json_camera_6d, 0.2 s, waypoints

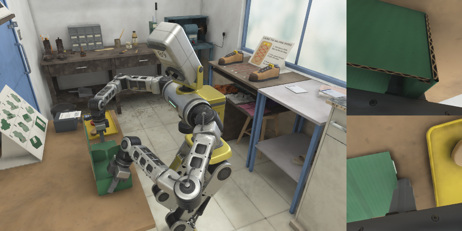R -375 132 1282, 2 89 46, -38 -42 83, 0. L -250 289 963, -44 86 25, 38 43 -82, 9. Base. Camera 1563, -1 -88 -48
{"right": {"position": [-0.375, 0.132, 1.282], "rotation": [-0.925, 0.191, -0.328, -0.379, -0.416, 0.827], "gripper": 0.000}, "left": {"position": [-0.250, 0.289, 0.963], "rotation": [0.816, 0.262, 0.516, 0.380, 0.430, -0.819], "gripper": 0.009}, "base": [0.000, 0.000, 0.000]}

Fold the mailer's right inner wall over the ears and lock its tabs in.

{"right": {"position": [-0.374, 0.128, 1.278], "rotation": [-0.932, 0.184, -0.313, -0.355, -0.279, 0.892], "gripper": 0.000}, "left": {"position": [-0.251, 0.289, 0.965], "rotation": [0.811, 0.270, 0.519, 0.380, 0.431, -0.818], "gripper": 0.008}, "base": [0.000, 0.000, 0.000]}
